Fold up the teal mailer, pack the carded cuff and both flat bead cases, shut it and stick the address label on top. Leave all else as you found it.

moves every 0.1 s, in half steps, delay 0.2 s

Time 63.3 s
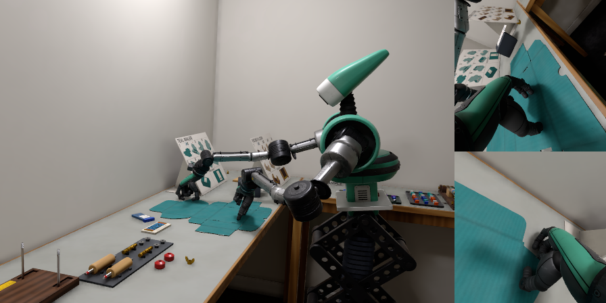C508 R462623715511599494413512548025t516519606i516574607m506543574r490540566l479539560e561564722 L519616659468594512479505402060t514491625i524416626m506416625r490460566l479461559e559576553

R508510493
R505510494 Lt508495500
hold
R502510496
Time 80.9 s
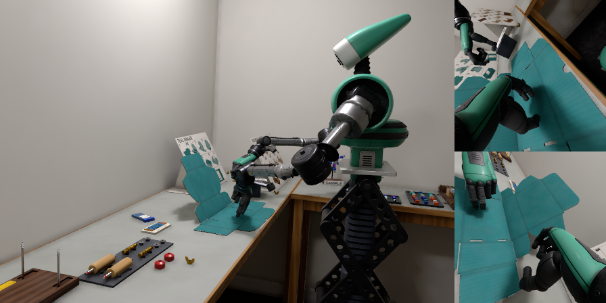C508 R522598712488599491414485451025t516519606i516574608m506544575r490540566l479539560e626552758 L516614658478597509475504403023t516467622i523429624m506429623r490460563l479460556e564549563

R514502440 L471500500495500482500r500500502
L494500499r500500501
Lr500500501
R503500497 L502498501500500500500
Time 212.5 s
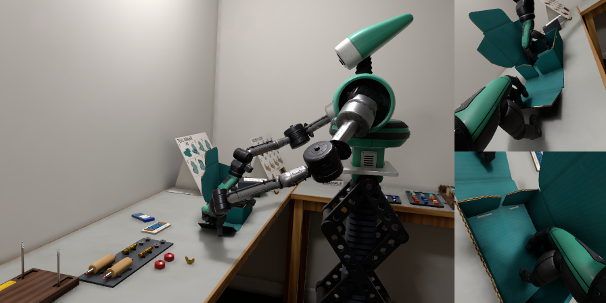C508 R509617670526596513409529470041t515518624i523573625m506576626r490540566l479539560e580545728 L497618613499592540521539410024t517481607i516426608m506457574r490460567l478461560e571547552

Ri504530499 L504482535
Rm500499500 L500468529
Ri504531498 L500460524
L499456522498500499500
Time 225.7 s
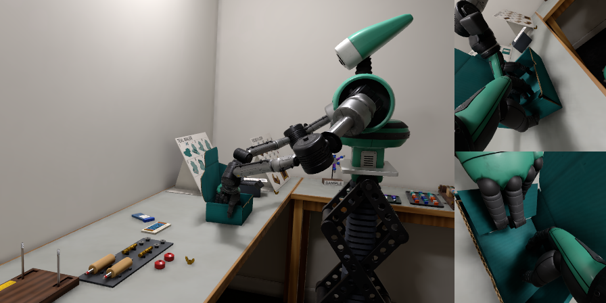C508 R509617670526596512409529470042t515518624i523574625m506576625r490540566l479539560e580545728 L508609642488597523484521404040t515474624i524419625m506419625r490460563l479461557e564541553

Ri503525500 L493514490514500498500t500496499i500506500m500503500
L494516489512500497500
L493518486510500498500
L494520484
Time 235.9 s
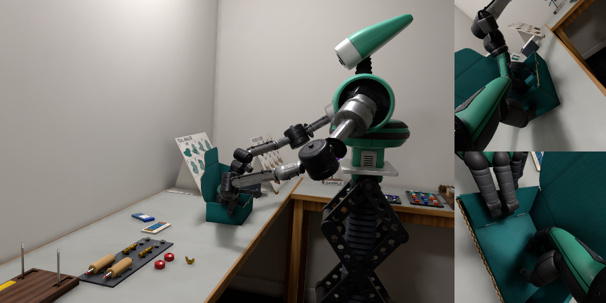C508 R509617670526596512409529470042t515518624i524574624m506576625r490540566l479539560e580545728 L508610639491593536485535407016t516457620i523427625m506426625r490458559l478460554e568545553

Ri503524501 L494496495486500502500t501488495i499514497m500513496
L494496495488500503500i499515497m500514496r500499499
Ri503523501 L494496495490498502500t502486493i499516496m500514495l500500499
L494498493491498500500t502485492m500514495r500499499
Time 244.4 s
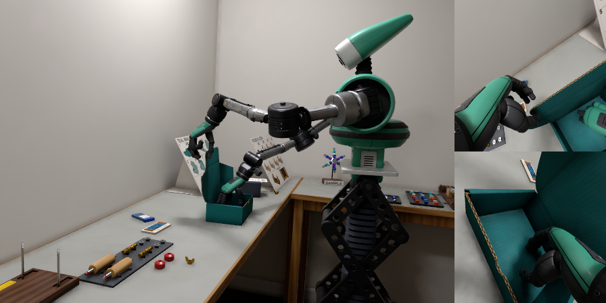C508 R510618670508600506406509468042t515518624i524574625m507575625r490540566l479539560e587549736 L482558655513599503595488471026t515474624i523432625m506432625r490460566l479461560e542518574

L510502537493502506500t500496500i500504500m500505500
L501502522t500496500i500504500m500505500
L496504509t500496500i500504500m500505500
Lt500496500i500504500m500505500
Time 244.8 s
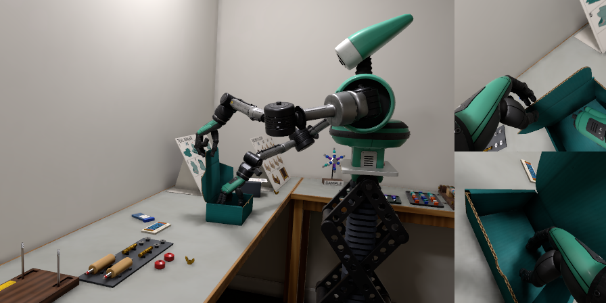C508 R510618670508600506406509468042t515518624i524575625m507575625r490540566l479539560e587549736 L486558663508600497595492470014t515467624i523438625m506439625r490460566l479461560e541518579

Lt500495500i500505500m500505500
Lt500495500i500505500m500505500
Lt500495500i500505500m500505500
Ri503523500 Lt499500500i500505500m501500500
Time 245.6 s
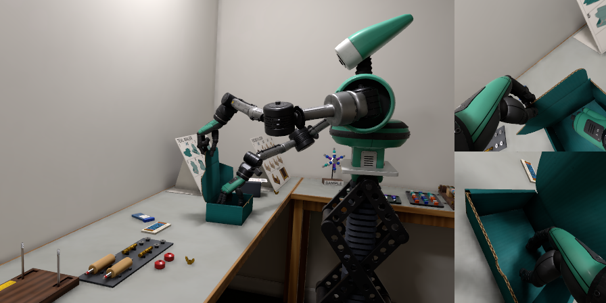C508 R510618670508600506406509468042t515518624i524575625m507575625r490540566l479539560e587549736 L486558664508600497595492470000t515461625i524446625m506447625r490460566l479461560e541518580

Lr500500497l501499497
L494504499501500503500r500500497
L498502499503498512500r500500497l500500498
L503502497506496525500r500500497l500500498
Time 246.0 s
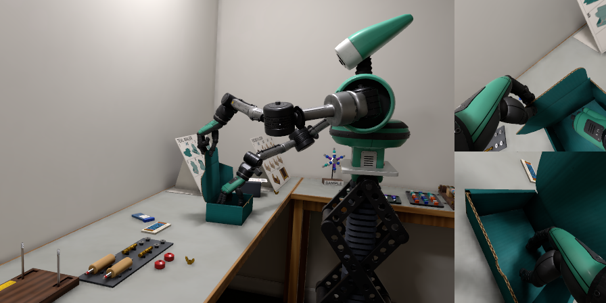C508 R510618670508600506406509468042t515518624i524575625m507575625r490540566l479539560e587549736 L486558664508600497595492470000t516459624i523446625m508447625r490460562l479460556e541519579

L511502496509496533500e514508458
L516504494512498538500t502476489r500499497l500499498e517510457
L515508496512498538500
L512512497510500537500l500499498
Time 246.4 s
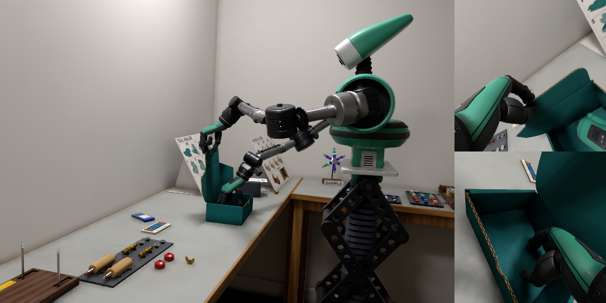C508 R510618670508600506406509468042t515518624i524575625m507575625r490540566l479539560e587549736 L487557663489599503596512473000t516459624i523446625m509447625r490460559l479460553e543520572

L501524498509500535500m496513492r500499499
L490536502508502532500
L481546503507500527500
L478556501506500525500t504480491i497514494m503515492r499498499l500499500
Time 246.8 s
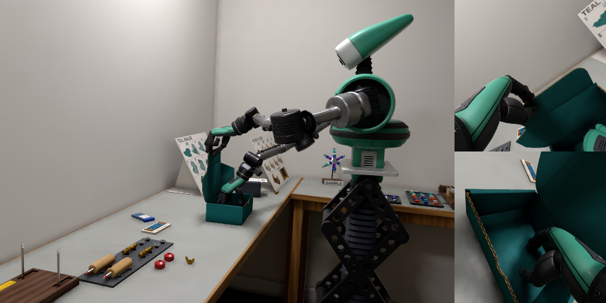C508 R510618670508600506406509468042t515518624i524575625m507575625r490540566l479539560e587549735 L489558663462592510589539476000t515457623i523445625m503446626r490459557l478459551e547525567

L476566500506500525500t504479491i497514495m505514493
R503540503507500490500i503521500 L478572501505500524500t503486494i498512496m505514494r500499500
L481574503503498517500t501497499i500506498m501506498r500501500l500501500e510534511
L485564504502498510500t499504501i500503499m496503499
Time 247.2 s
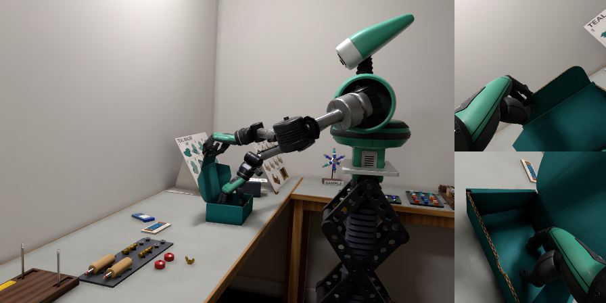C508 R511618670508600506406509468043t515518624i524576625m507575625r490540566l479539560e587549735 L485562664443581516578559479000t515451621i524440627m504441627r490457556l478458551e550532567

Ri503521501m499500500 L486554502499496497500t499502500i499501499m497502498r500501500
L491548500496494485500t499501499i499500499m499501498
L495544498493496473500t500501499i499499499m499501498
L498544495490498463500t501506500i500497499m501499498r500500502l501501502
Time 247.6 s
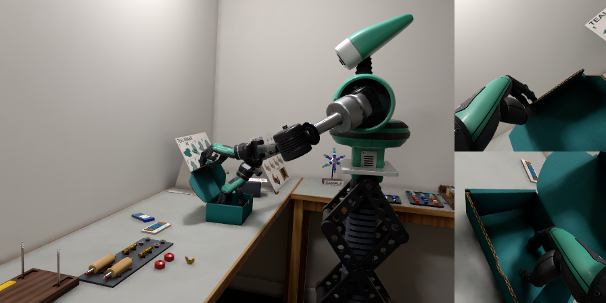C508 R510618670508600506406509468042t515518624i524575625m506575625r490540566l479539560e587549735 L483571665438577516574564481004t514458623i524439626m500439627r490458556l478459551e550536569

L497546492489498460500t501514501i500494499m502496498r500501506l501501503
L497548492491498461500t502515500i500494498m505498497l501502504
L495546496494498469500t501513500m507501497l501501505
L492538499496498479500t501504500m506502497r500500502e492494512
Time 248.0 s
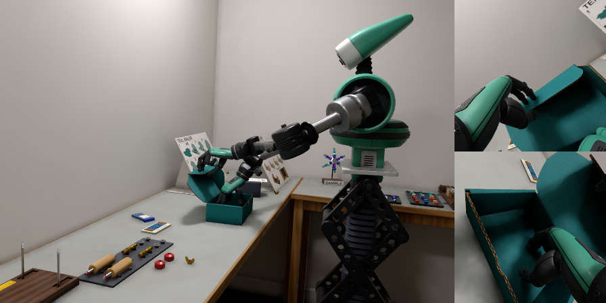C508 R510618670508600506406509468042t515518624i524575625m506575625r490540566l479539560e587548735 L484578664455589510586546479026t514470624i524430626m500427627r490459560l478460553e549534571

L491528500497498488500t500499500i500501500m504503498r500500502l500500503
L492518499t500497501i500504501m501502501r500500502
Li500505501r500500502l500500502
Li500505500r500500502
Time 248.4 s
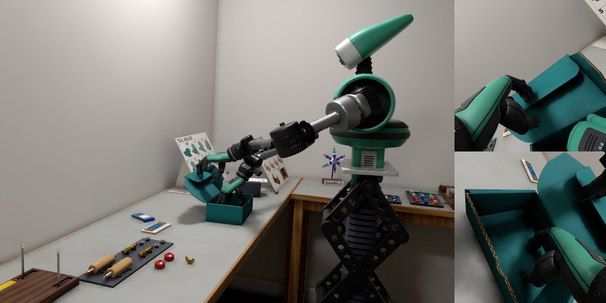C508 R510618670508600506406509468042t515518624i523574625m506575625r490540566l479539560e587548735 L485583664466594508591535479034t515477624i524426625m507430623r490459564l479461558e548533573

Lm499500501
Ri504522500 L495506498i499504499
L502492496499500502500
L511474494501500507500
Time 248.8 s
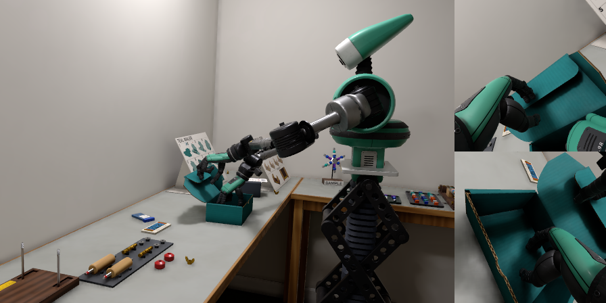C508 R510618670508599506406509468042t515518624i524574625m506575625r490540566l479539560e587548735 L485583664466594508591535479031t515476625i524430625m507430625r490459566l479461560e548533572

L519454491501500507500
L521440487i500499501
Ri503522501m501500500 L515428481501500494500
L510426474501500483500t500502500i500496500m500498500e498454466
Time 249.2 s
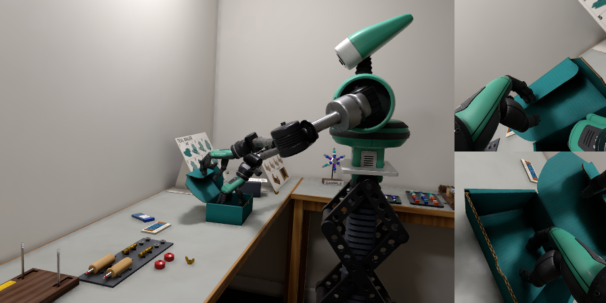C508 R510618670508599506406510468042t515518624i524574625m506575625r490540566l479539560e587548735 L489575663461592509589540479029t515476625i523433625m506431625r490459566l479461560e549531568

L503446455511500474500t500508500i500491500m500492500
L497476433524500467500
L495502404539502456500
L492512385549502450500
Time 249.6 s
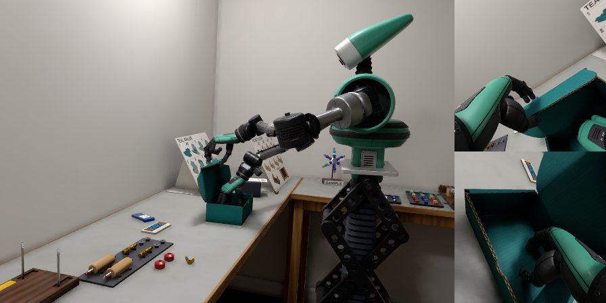C508 R510618670508600506406509468042t515518624i524574625m507575625r490540566l479539560e587548735 L492562656472595514593530480040t515481625i523426626m506426626r490459566l479461560e552524558

L486526380553498449500
Ri502523500 L475544388553492456500
L460568408550484466500
Ri503523500 L451588423545480474500
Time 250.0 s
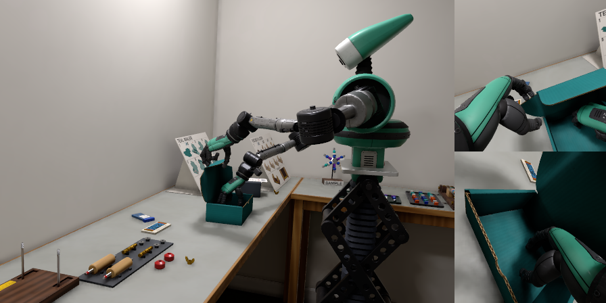C508 R510618670508599506406510468042t515518624i524574625m507575625r490540566l479539560e587548735 L493565635504589545599504485046t515484625i523423626m506423626r490459566l479461560e567518539

L448596435538478480500
L451590443532478482500
L462570457526484485500
L474548471517488490500
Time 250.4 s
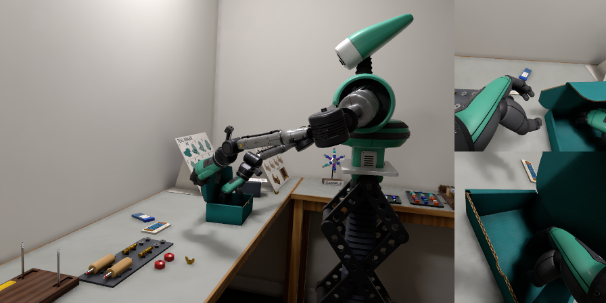C508 R510618670508599506406509468042t515518624i523574625m507575625r490540566l479539560e587548735 L485581621511570571599488496046t515484625i523423626m506423626r490459566l479461560e570523539

L485526485509494495500
hold
L496506500
hold
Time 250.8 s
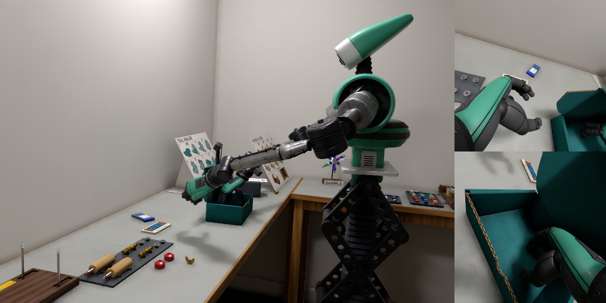C508 R510618670508599506406510468042t515518624i523574625m507575625r490540566l479539560e587548735 L481589616510561579598483501046t515484625i523423626m506423626r490459566l479461560e570528540

hold
hold
R506538505508500486500 L478506505498492495500
R505538504510500483500 L459508513497484492500e470488517
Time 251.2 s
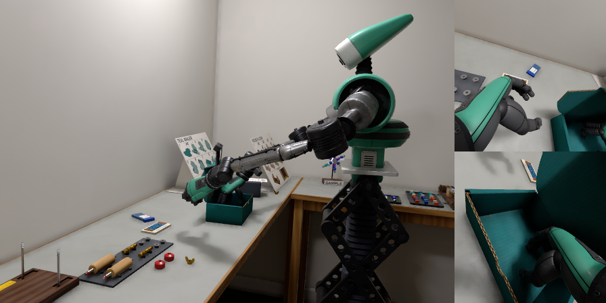C508 R510618670508599506406510468042t515518624i523574625m507575625r490540566l479539560e587548735 L481589616510561579598483501046t515484625i523423626m506423626r490459566l479461560e570528540

R503538503512502479500 L440510521495474487500e453486532
R505536504510502478500 L429514527494466484500
R505536504510500478500i504523501 L438512536494466484500
R506536505509500480500 L456510540494472489500
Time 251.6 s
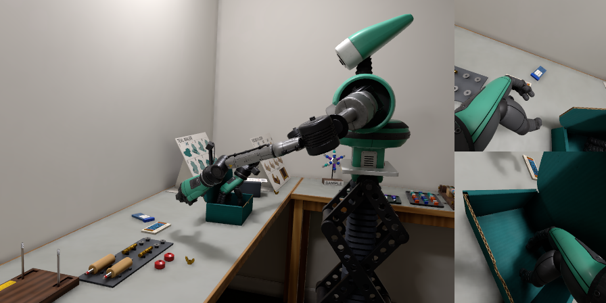C508 R510617670515598509406517469042t515518624i523574625m507575625r490540566l479539560e584547733 L471590620502563578595475518046t515484625i523423626m506423626r490459566l479461560e562526546

L483506543496478494500
R511538505508500488500 L505504542498484499500
L526500531
Ri503525500 L538498517500496500500
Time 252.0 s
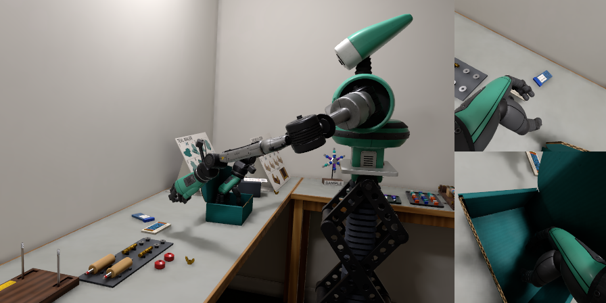C508 R509617670520597510408522469041t515518624i524573625m507575625r490540566l479539560e582546730 L467591629492565576590471534046t515484625i523423626m506423626r490459566l479461560e557527551

L543498506501498503500
Ri503526500 L548500502503500508500
L547500503503502512500
Ri503527499 L548500506504502515500
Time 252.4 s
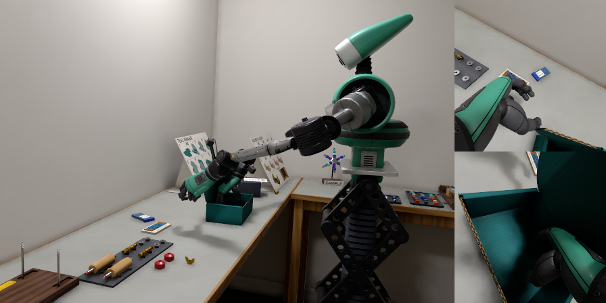C508 R509617670520597511408523469041t515518624i524573625m507575625r490540566l479539560e582546730 L476590630488564576590474536044t515482625i523423626m506423626r490459566l479461560e563528546

L546500514503504512500t501503500e529504478
L541502521503510508500t500504500
L530504531503520503500
L520506539502528501500t500505500
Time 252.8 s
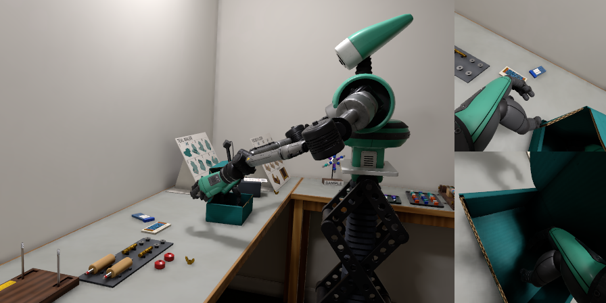C508 R510617670520597511408523469042t515518624i523574625m507575625r490540566l479539560e582546730 L486589632485561577593482532043t515481624i523423626m506423626r490459566l479461560e568529542

L506504544501534498500t499506500
L498504549501538498500
Ri504526500 L491502551500536500500
L490500548500530500500t501504500
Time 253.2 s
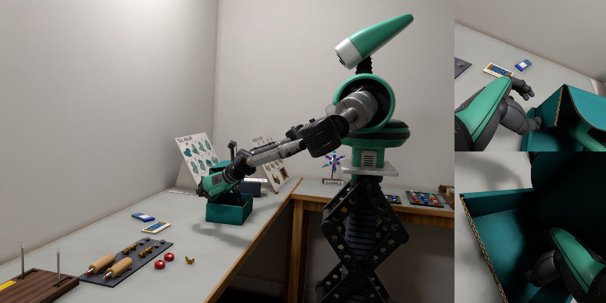C508 R510617670520597511408523469042t515518624i523574625m507575625r490540566l479539560e582546730 L490589641503561579598482510046t514483624i523423626m506423626r490459566l479461560e563526545

L492500542500522500500
L491502535500516500500
L493504521
Ri503526500 L492502507t502499500
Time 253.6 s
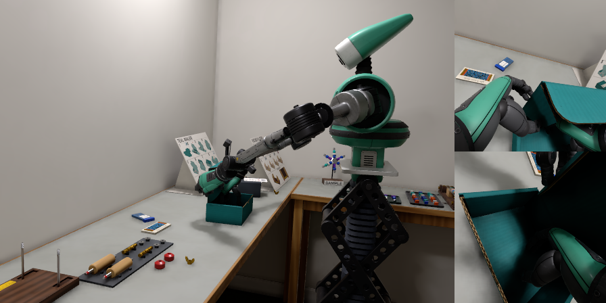C508 R510617670520597511408523469042t515518624i524574625m507575625r490540566l479539560e582546730 L490589650517561578598483492049t514487624i523423626m506423626r490459566l479461560e553517553

hold
Lt502498500
hold
Lt502497501i500503500m500503500
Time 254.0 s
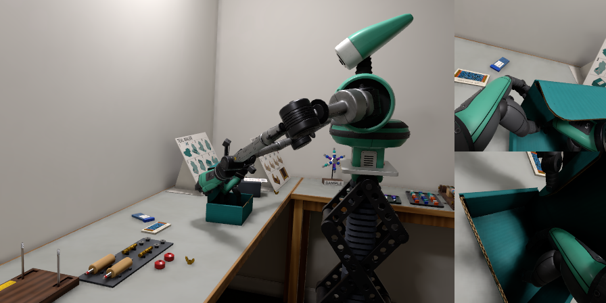C508 R510617670520597511408523469042t515518624i524574625m507575625r490540566l479539560e582546730 L490589651518561577598483491048t514486624i523423626m506423626r490459566l479461560e552516554

L491504500t501495501i500505500m500505500
L488504501t500495500i500506500m500505500
Ri503525500 L488504501t500499500i500506500m500505500e499506502
L487504501i500506500m500505500e502510501
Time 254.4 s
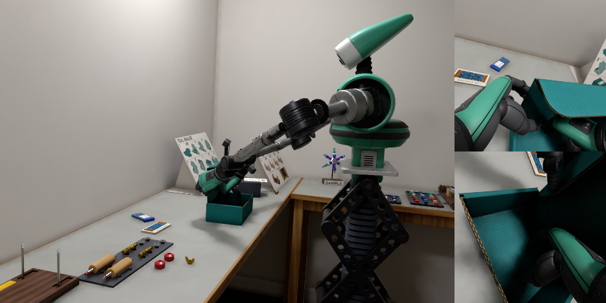C508 R510617670520597511408523469042t515518624i524574625m507575625r490540566l479539560e582546730 L490589651518561577598482491041t515483625i523428626m506427626r490459566l479461560e552516554

L487506501i500506500m500506500e502510501
L486504502i500506500m500506500e498504504
L488504501i500506500m500500499
L488504501i500506499
